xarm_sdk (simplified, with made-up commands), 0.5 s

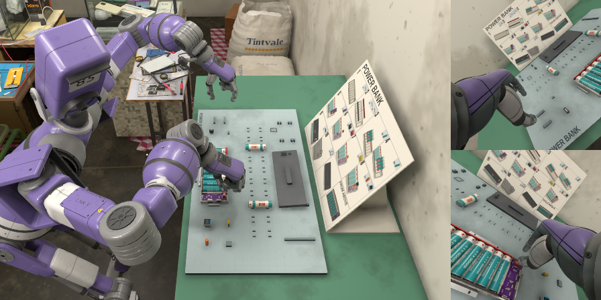R 511 -88 57, 0 0 -100, 100 -4 0, 5, tips 16 32 125, 15 61 126, 6 43 74, -10 40 66. L 489 252 113, 0 0 -100, -98 18 0, 32, tips 15 -14 124, 15 -80 125, 6 -43 74, -10 -40 66. Base. Camera 509 -857 911, -1 73 -68, 100 0 -1
right.set_servo_cartesian([511.0, -87.7, 56.5, 179.9, -0.2, 87.9])
right.set_gripper_position(45)
right.move_thumb(16.3, 32.1, 124.8)
right.move_index(15.4, 61.3, 125.9)
right.move_middle(6.4, 43.2, 73.9)
right.move_ring(-9.8, 40.2, 66.1)
left.set_servo_cartesian([489.1, 251.8, 113.1, 180.0, -0.2, -100.3])
left.set_gripper_position(285)
left.move_thumb(14.9, -14.3, 124.5)
left.move_index(14.7, -79.5, 125.3)
left.move_middle(6.2, -43.3, 74.0)
left.move_ring(-9.9, -39.9, 66.0)
base.move(0.0, 0.0, 0.0)

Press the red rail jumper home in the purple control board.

right.set_servo_cartesian([510.4, -87.6, 61.1, 179.8, -0.2, 87.9])
right.set_gripper_position(41)
right.move_thumb(16.0, 32.3, 124.2)
right.move_index(15.3, 61.2, 125.9)
right.move_middle(6.3, 43.0, 73.9)
right.move_ring(-9.8, 40.2, 66.2)
left.set_servo_cartesian([488.7, 251.8, 113.2, 180.0, -0.2, -100.3])
left.set_gripper_position(283)
left.move_thumb(14.6, -14.3, 124.6)
left.move_index(14.7, -79.4, 125.3)
left.move_middle(6.2, -43.5, 73.4)
left.move_ring(-10.0, -40.1, 65.6)
base.move(-0.1, 0.1, 0.0)
